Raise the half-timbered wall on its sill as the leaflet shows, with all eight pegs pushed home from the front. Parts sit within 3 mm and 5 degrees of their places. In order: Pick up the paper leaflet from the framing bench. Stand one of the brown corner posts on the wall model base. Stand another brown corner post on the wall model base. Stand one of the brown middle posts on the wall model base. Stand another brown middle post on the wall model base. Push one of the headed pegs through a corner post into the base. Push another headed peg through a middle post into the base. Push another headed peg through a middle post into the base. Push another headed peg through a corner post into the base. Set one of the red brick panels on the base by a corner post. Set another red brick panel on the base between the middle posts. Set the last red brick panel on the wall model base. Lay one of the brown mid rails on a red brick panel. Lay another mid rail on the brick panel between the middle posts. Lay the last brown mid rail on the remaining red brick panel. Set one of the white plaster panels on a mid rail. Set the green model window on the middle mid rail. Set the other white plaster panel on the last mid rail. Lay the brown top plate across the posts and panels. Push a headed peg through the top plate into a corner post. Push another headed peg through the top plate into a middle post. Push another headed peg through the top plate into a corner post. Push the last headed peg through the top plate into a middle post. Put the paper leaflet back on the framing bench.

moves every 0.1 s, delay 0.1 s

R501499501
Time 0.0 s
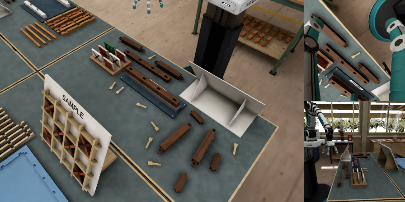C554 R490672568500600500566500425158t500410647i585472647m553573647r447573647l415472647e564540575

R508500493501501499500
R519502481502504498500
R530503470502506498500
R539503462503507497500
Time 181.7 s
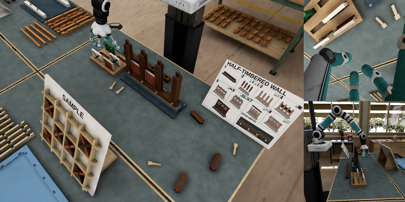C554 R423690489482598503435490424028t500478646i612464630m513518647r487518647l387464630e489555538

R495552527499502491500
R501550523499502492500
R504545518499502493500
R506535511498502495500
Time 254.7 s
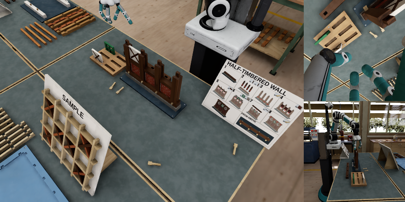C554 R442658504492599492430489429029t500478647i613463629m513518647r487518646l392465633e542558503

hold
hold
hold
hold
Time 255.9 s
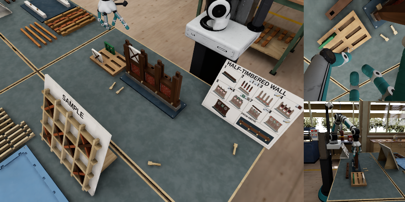C554 R435676516497600495430495429029t500478647i613463629m513518647r487518646l392465633e529566507

R483548531502500499500
R484548531502500499500
R484547532
R484546532502500501500
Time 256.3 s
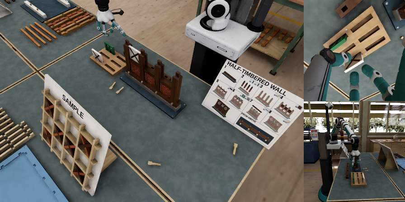C554 R427698529500600497431498428029t500478647i613463629m513518647r487518646l392465633e514580513

R487544528502500501500
R489541523502499501500
R493533516
R497524508
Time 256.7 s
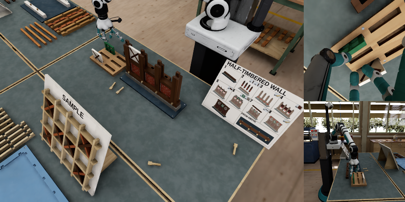C554 R421717541500600499431499427029t500478647i613463629m513518647r487518646l392465633e505597520

R499515503501500501500
R501510501
hold
hold
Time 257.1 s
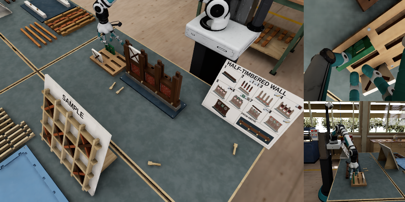C554 R421724543500600500431500427029t500478647i613463629m513518647r487518646l392465633e502603521

hold
R501499500
R501500500
R501506500
R501513500
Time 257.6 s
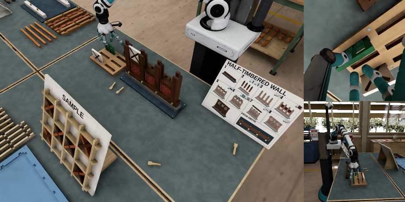C554 R421724543500600500431500427029t500478647i613463629m513518647r487518646l392465633e502603521

R501515500
R501514500
R502510500
R502507499
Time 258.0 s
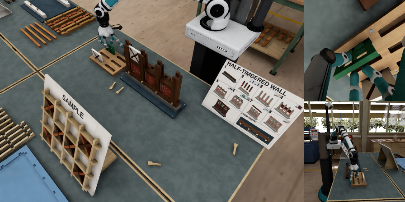C554 R420730543500600500431500427029t500478647i613463629m513518647r487518646l392465633e500607522

hold
R501500500
hold
hold
Rt500504500m498497500r502498501l495499496
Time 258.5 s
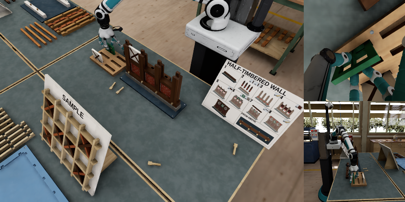C554 R421733542500600500431500427029t500478647i613463629m513518647r487518646l392465633e500609522

Rt500506500m497496500r502497501
Rt500506500m497496500r503496500
Rt500506500m496496500r504495500
Rt500506500m496496500r504495500
